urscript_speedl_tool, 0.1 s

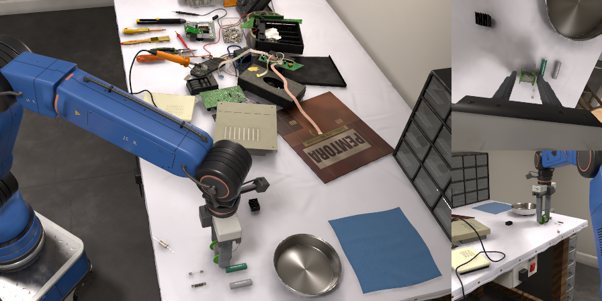R 26 898 540, 1 100 0, 25 0 -97, 57. Camera 928, 3 73 69, 100 -4 0

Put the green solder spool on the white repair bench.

speedl(in_tool([0.000, 0.000, 0.000, 0.00, 0.00, 0.00]), a=5)
rq_move(190)
